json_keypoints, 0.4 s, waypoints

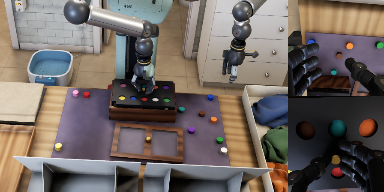R 379 33 123, 0 5 -100, -3 100 5, 13, tips 0 -16 145, 23 14 147, 0 14 147, -23 14 147. L 405 406 233, -1 0 -100, 100 -3 -1, 43, tips 0 24 145, 23 -35 147, 0 -36 146, -23 -30 146. Base. Camera 1822 -46 1314, -76 4 -65, 1 100 6
{"right": {"points": [378.9, 27.0, 243.0, 379.6, 16.1, 122.4, 378.7, 49.1, 123.9], "thumb": [0.0, -16.3, 145.2], "index": [23.0, 13.5, 146.6], "middle": [0.0, 14.5, 146.8], "ring": [-23.0, 13.6, 146.5]}, "left": {"points": [405.9, 405.4, 353.0, 436.5, 404.9, 232.8, 374.0, 407.0, 233.2], "thumb": [0.0, 24.0, 145.0], "index": [23.0, -35.4, 146.8], "middle": [0.0, -36.2, 146.3], "ring": [-23.0, -30.0, 146.3]}, "base": [0.0, 0.0, 0.000]}

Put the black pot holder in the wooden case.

{"right": {"points": [379.2, 28.2, 238.9, 378.9, 22.6, 118.6, 378.5, 43.0, 119.4], "thumb": [0.0, -8.3, 142.4], "index": [23.0, 13.7, 147.1], "middle": [0.0, 3.3, 142.4], "ring": [-23.0, 13.8, 147.0]}, "left": {"points": [406.0, 405.5, 352.9, 436.7, 404.9, 232.8, 374.0, 407.0, 233.1], "thumb": [0.0, 23.7, 144.7], "index": [23.0, -35.4, 146.9], "middle": [0.0, -36.1, 146.2], "ring": [-23.0, -30.4, 146.1]}, "base": [0.1, -0.1, 0.000]}
